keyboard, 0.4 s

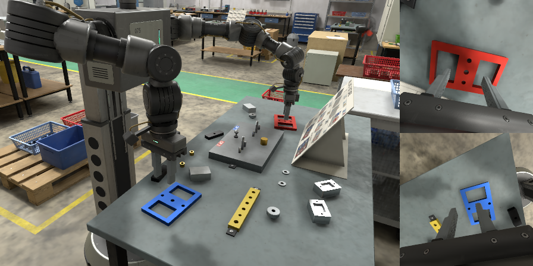R -79 420 614, 0 100 0, -79 0 62, 38. L 442 527 1318, 0 100 0, 22 0 98, 64. Base. Camera 1422, 1 44 90, 100 -3 0

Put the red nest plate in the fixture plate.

L> d1 f26
